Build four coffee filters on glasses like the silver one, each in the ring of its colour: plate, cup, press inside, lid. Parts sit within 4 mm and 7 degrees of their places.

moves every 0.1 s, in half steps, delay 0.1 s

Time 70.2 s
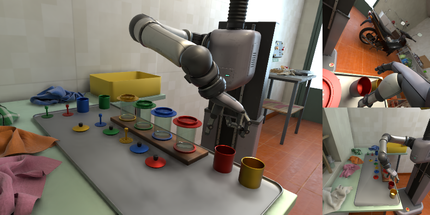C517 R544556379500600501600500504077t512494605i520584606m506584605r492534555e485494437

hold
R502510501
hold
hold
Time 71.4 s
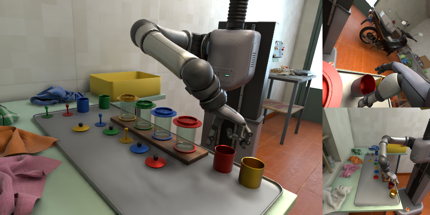C517 R545562378500600500600500504077t512494605i520584606m506584605r492534555e486497435

hold
R503520499t500508500i500492500m500492500
R501538498t500512500i500489500m500488500
R501546498i500490500m500488500
R501538498t500509500i500491500m500488500e503524495
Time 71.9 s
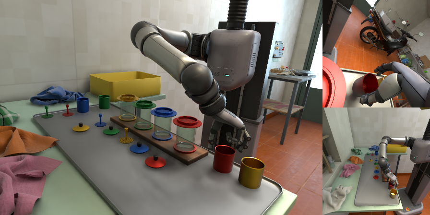C517 R545566378500600500600500504060t513503605i520575606m506575605r492534555e486498435

R502522501t500504500i500491500m500495500e501516498
R502510501t500505500i500497500m500495500e501510498
Rt500499500i500496500m499500500e500502500
Rt500505499i500499499m500496499
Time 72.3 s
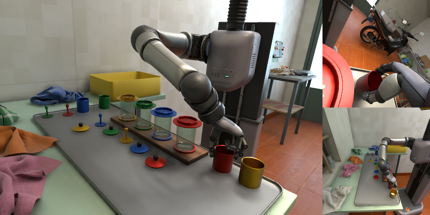C517 R545569378500600500600500504048t513508605i520568606m506568606r492534555e487501434

Rt501511499i499496499m500494498r500500498
R502498501t501517498i499495499m500492498
R502484501i499494500r500500498
R502466501t500517498i500492499m500490498r500500498
R499434502r500500498
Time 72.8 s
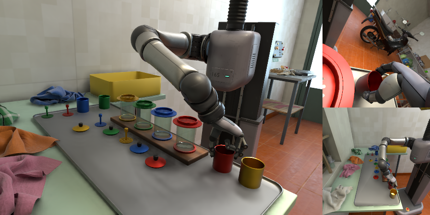C517 R545569378500600500600500504045t513509604i520567605m505567605r492534553e486501434

R497406505r500500498e489452517
R488380511r500500498e483442527
R478368519e479436537
R460370534t501517498r500500498e470438552
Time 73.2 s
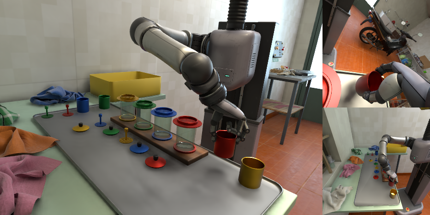C517 R544556379500600500600500504045t512509604i520566605m506567605r492534551e485494437

R441384548e459450566
R423420563
R411460570r500501498
R415498567
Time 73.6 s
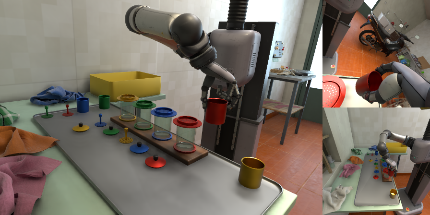C517 R536537385500600500600500504045t512509604i520566605m506567605r492534549e479485447

R430520555
R452528539
R472526522r500501499
hold
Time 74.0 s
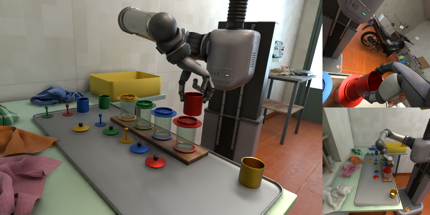C517 R523538395501600500600499504045t512509604i520566605m506567605r492535548e472486459

hold
hold
hold
hold
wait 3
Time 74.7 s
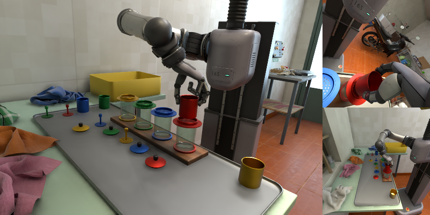C517 R521540397500600500600500504045t512509604i520566605m506567605r492536547e471487460

hold
R503504499499500502500
R504510498
R504520498
R503524499
R502520501
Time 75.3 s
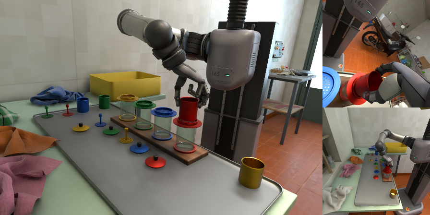C517 R522542396500600500600500504045t512509604i520566605m506567605r492536547e471487460

R502510501
hold
hold
R503502499t502513499i499495500m500493499
R503504499t501504500i500498500m500498500
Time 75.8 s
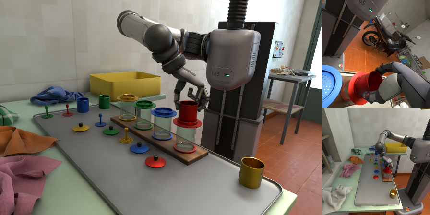C517 R522544396500600500600500504045t512509604i520566605m506567605r492536547e471488460

Rt500499500i500501500m500501500
R503500499t499498500i500502500m500502500
R503486499t499497500i500503500m500503500
R507468497t499496500i500504500m500504500
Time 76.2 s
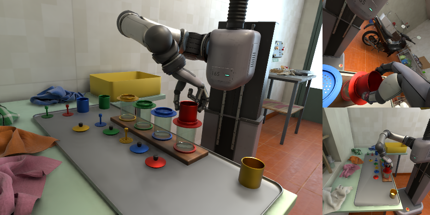C517 R522545396500600500600500504049t513507605i520568605m506569605r492536547e471488459

R518438486500502500500t500489500i500512500m500512500r500499504
R538422470500504500500t500488500i500514500m500514500e523468474
R565440446500508500500r500500505e537476445
R589474426500510500500t500497500r500499505e552488421
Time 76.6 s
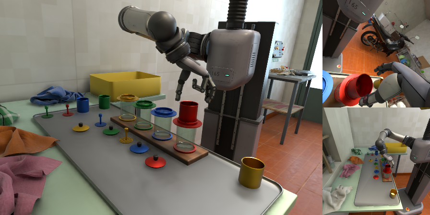C517 R525535393500600500600500503073t512496605i521581606m506581605r492535550e472485458

R601516415500514500500i499502500e560504408
R604546414500516500500r500499503
R599566418500516500500
R594580422498514499500
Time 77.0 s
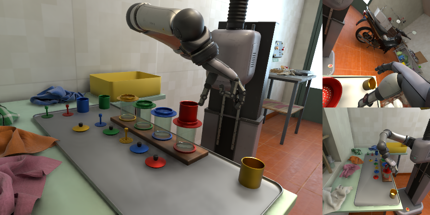C517 R540537380500600500600500495077t512494605i520585605m506584605r492534555e481484444

R585588428498512499500
R575592436498510499500
R560588450
R544576464497506501500
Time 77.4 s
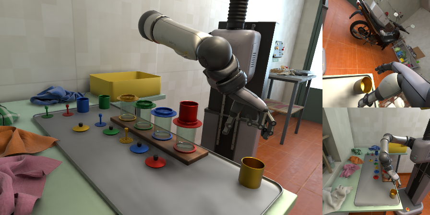C517 R554552368500600501599500489077t512495605i520585605m506584605r492534555e493491431

R528558478
R516540489
R507522497
R502512501500500500500
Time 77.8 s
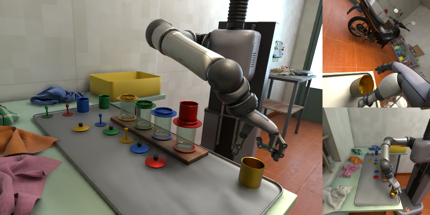C517 R558561364500600500599500487077t512495605i520585605m506584605r492534555e499497426

hold
hold
R502498501
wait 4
R499498502
hold
hold
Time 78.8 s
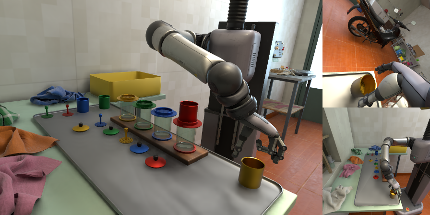C517 R558562364500600500599500487077t512495605i520585605m506584605r492534555e499498426

R502498501
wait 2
R502520501t500507500i500492500m499491500
R500538500t500511500i500488500m499488500
R500546500i500489500m500488500
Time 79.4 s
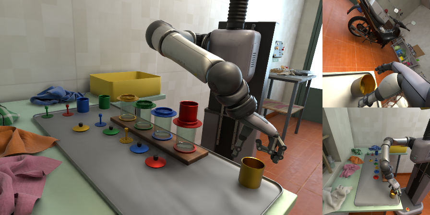C517 R558562364500600500599500487074t512496605i520583606m506582605r492534555e499498426

R501538498t500508499i500490499m500488500
R500524500t500509500i500496500m500495500
R502512501t500504500i500496500m500495500
Rt501500500i500499500m500499500
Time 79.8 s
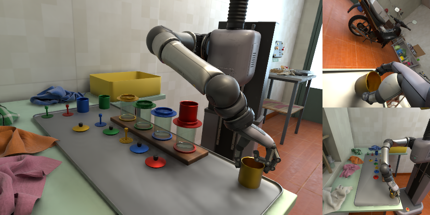C517 R558569364500600500599500487048t512508605i520569605m505568605r492534555e500502425

Rt501505500i500496500m500496499
Rt501512499i500494500m500493499r500500497
R502496501t501516498i500493499m500492498
R502486501
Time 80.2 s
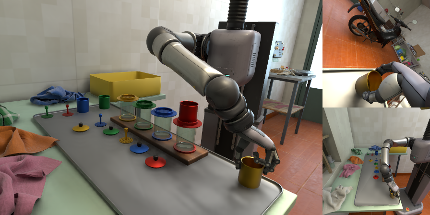C517 R558570364500600500599500487046t513509605i520568605m505567605r492534554e500502425

R502470501t500517498i499491499m500491498r500500498
R499440502r500500498e490472508
R496412507r500500498
R485388517i499492499r500500498
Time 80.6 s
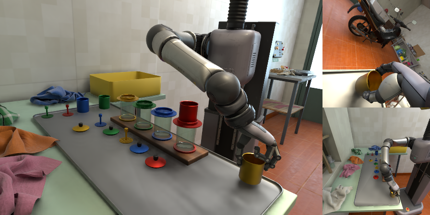C517 R558566364500600500599500487044t513510605i520567605m505566605r492534551e499500425

R472378530500502500500
R457378546500504500500r500501498
R441386560
R431400572500506500500
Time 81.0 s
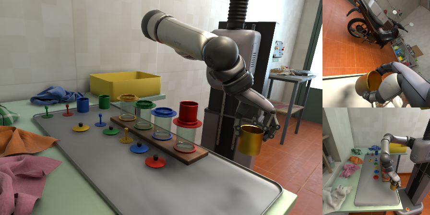C517 R554547367500600500599500486044t512509605i520567605m505566605r492534549e494489431

R424412580500508500500r500501499e428454592
R418424586503510499500
R413434590503510499500
R409442592503510499500
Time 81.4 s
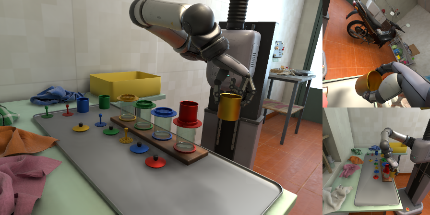C517 R542532380500600499598500482044t512509605i520567605m505566605r492536548e482480445

R407450595500510500500
R404458596500512500500
R403466598502512501500
R403474598502514501500e461522629
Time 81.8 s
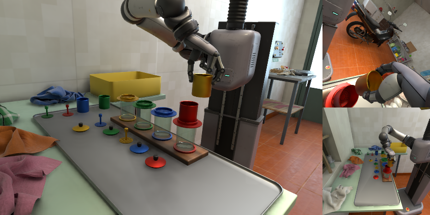C517 R527523395500600499597499476044t512509605i520567605m505566605r492536547e473477466

R402480599502514501500e470532630
R402486599502514501500e478544630
R401490598502514501500
R402496599502514501500
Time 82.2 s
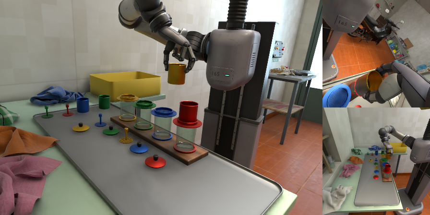C517 R510519412500600499595500468044t512509605i520567605m505566605r492536547e467481487

R401504598502514501500
R401512598502512501500
R401522598502510501500
R402532597502510501500
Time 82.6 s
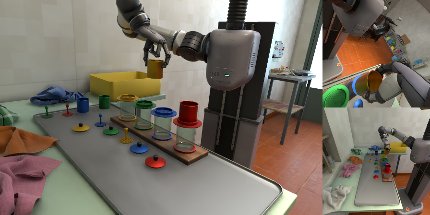C517 R492520430500600499592500460044t512509605i520567605m505566605r492536547e469493511

R407544592502510501500
R415558583502508501500
R427570572502506501500
R445572553
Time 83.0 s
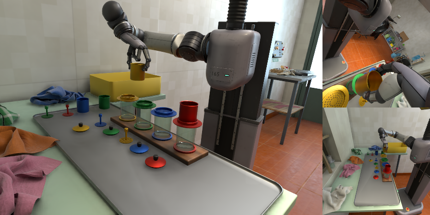C517 R477527446500600499589500455044t512509605i520567605m505566605r492536547e473504523

R466568535502502501500
R481554519
R493540507
R496524502
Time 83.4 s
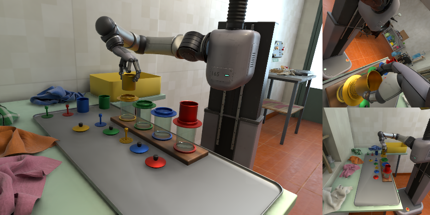C517 R471538452500600500589500454044t512509605i520567605m505566605r492536547e476508527

hold
hold
hold
hold
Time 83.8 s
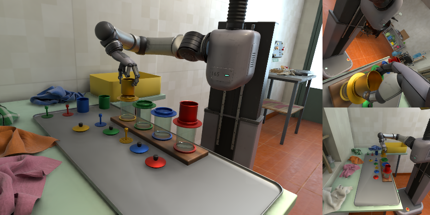C517 R471540452500600500589500454044t512509605i520567605m505566605r492536547e476509527

hold
R504498498t502517497r500500499
R502498497
R503500495
R502500497
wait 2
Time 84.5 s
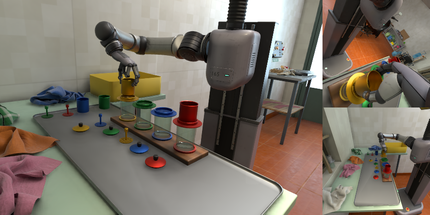C517 R471540452500600500589500454044t513510604i520567605m505566605r492536547e476509527

R501502498
R502508497
R502518497
R502524497
hold
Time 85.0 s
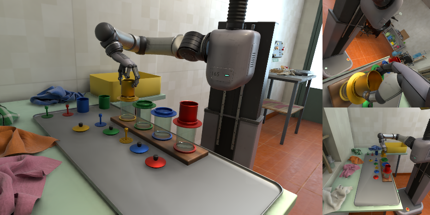C517 R471541451500600500589500454044t513510604i520567605m505566605r492536547e476509527

R501510498
hold
R503500499
hold
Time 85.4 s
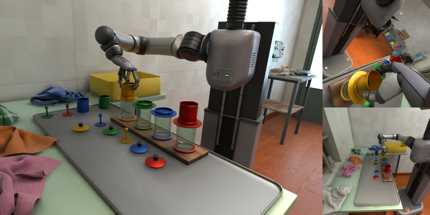C517 R471544451500600500589500454044t513510604i520567605m505566605r492536547e476509527

Rt500517498
R501500498t500508500i500496500m500496500
Rt501500500i500499500m500499500
R501502498t500499500i500502500m500502500
Rt500498500i500503500m500503500
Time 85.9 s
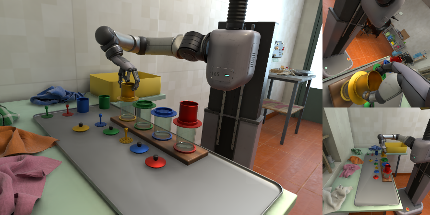C517 R471544451500600500589500454046t513508604i520567605m505567605r492536547e476509527

R503494499t500497500i500504500m500504500
R503478499t500493500i500508500m500508500r500499502
R496454507500502500500t500487500i500512500m500515500r500499504
R486428519500506500500r500500505
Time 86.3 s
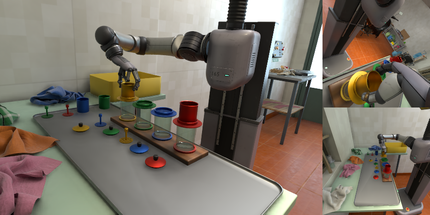C517 R471543451500600500589500454054t513505604i520572605m505571605r492536547e476509527

R466424543500512500500i500508500r500499505
R445440569500522500500t500498500r500499504
R429472590501530498500r500499504
R420504601501538498500e541536544
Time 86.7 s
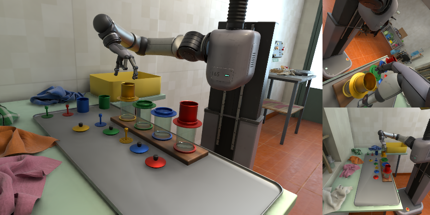C517 R466533457500600500586500449078t513494604i520584605m505584605r492534553e477510529

R419530603500542500500t500501500e541538540
R421550599502542501500
R426562595502540501500
R429574590502536501500
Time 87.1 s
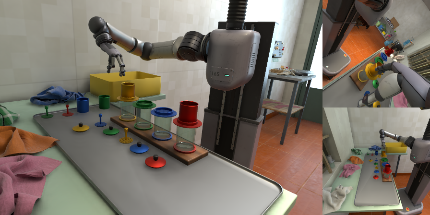C517 R451537476500600499571499429077t513495605i520585606m505584605r492534555e486518536

R436582583502532501500
R443588573502526501500
R455586557502518501500
R467580541
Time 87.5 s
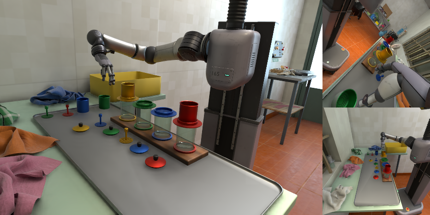C517 R442548488500600500558499419077t513494604i520585606m505584605r492534555e489521539

R481564526502506501500
R490546512
R497528505
R500514500
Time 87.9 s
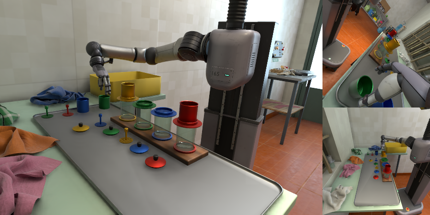C517 R438560494500600500554500416077t513494604i520585606m505584605r492534555e490521539

hold
hold
hold
R501518498t500504500i500496500m500496500
R499538497t500512500i500489500m500488500
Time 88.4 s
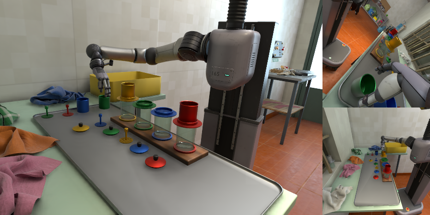C517 R437562494500600500554500416077t513495605i520584606m505584605r492534555e490522540

R501546498i500489500m500488500
R499536497t500511500i500490500m500488500
R501520498t500509500i500490500m500495500
Rt500505500i500497500m500495500
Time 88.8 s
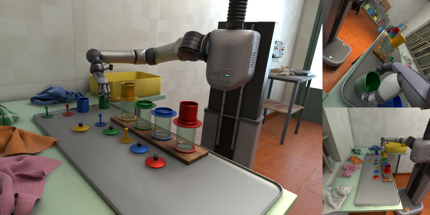C517 R437568494500600500554500416053t513506605i520573606m505572605r492534555e490522539

Rt500499500i500496500m500496500
Rt500504500i500499500m500497500
R501500498t500511499i499496499m500496499r500500498
R501498498t501518498i499494499m500494499
R501486498m500494498r500500497
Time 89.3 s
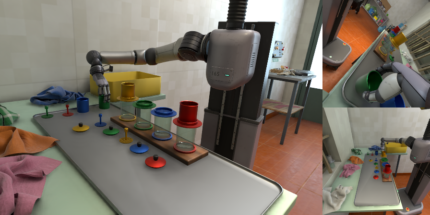C517 R437569494500600500554500416045t513510605i520568605m505568605r492534554e490522539

R502468497t501517497i500492499m500491498
R507436493r500500498
R510410488i499491499r500500498
R520386475r500500498e497496498
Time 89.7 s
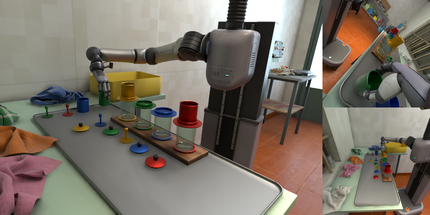C517 R438563494500600500554500416045t513511604i520568605m505568605r492534552e490522540

R531374465
R544374449r500500498
R554380437
R564392424
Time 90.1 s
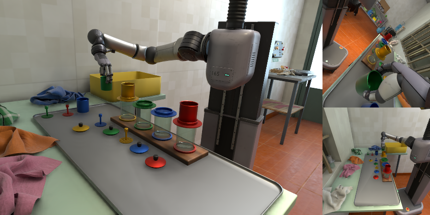C517 R442543488500600500554500416045t513511604i520568605m505568605r492534550e490521539

R572402415r500501498
R579416408
R585430402
R590444398498500499500
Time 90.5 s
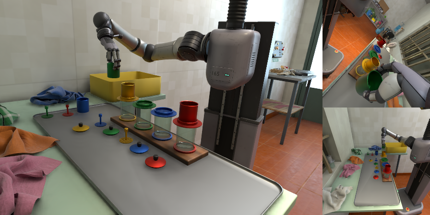C517 R454528474499600501554501416045t513511604i520568605m505568605r492535548e487518537

R592456395t500516498r499501499
R594472391
R595486390
R593508389
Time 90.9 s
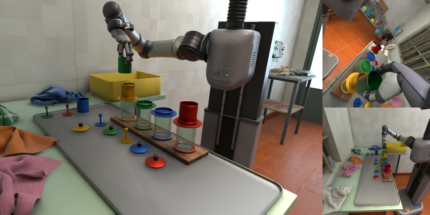C517 R468521457499600500554501416045t513510604i520568605m505568605r491536547e482513533

R591528392
R582554403
R570572419
R551580442
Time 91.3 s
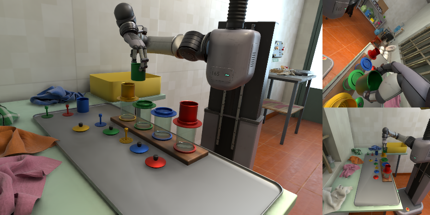C517 R483526440500600501554501416045t513510604i520568605m505568605r491536547e476507527

R532578464
R517564480
R508546491
hold
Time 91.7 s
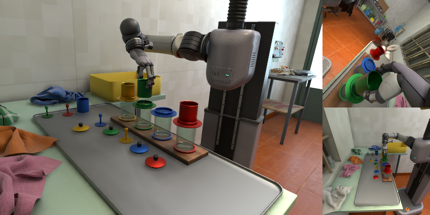C517 R488538433500600500554500416045t513510604i520568605m505568605r491536547e474505524

R501512498
hold
hold
hold
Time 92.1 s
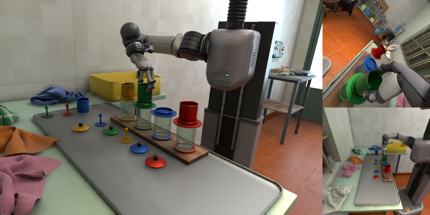C517 R488540433500600500554500416045t513510604i520568605m505568605r491536547e474506525

R500504500
R498508499
R498516499
R501520498
R501518498
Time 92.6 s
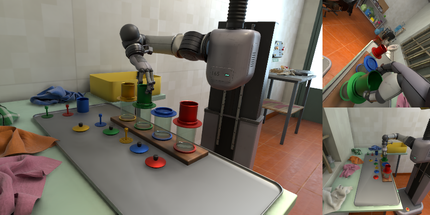C517 R487542433500600500554500416045t513510604i520568605m505568605r491536547e474506525

hold
hold
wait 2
R503500499t501509499i500496500m500496499
R503502499t499500500i500499500m500499500
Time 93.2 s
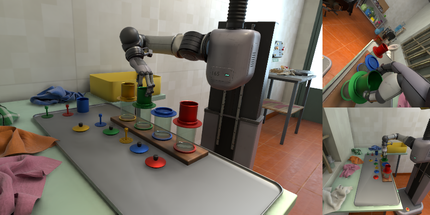C517 R487544433500600500554500416045t513510604i520568605m505568605r491536547e475506525

Rt500498500i500502500m500502500
R501498498t500497500i500503500m500503500
R501486498t500497500i500504500m500504500
R499466502t500493500i500508500m500507500r500499502
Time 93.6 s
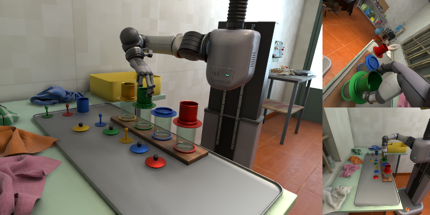C517 R488544433500600500554500416049t513508604i520570605m505570605r491536547e475507525

R487438509t500487500i500513500m500513500r501498505
R469418519r501498506
R442422537i500507500r501499505
R415440553m500503500r500500504
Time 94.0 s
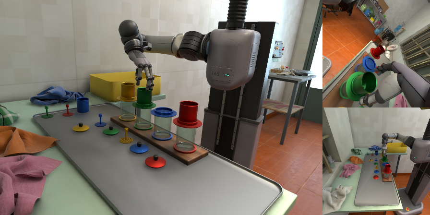C517 R486536434500600500554500416073t512496605i520582606m505582605r492534551e475506525

R397472566r500500503
R387498571
R386522573
R386534573
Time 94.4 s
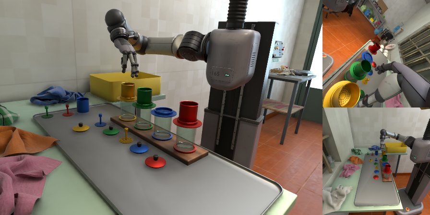C517 R470529444500600499554499416078t512494604i520585606m505584605r492534555e477509529

R387546571
R390552570
R392558567
R395562566
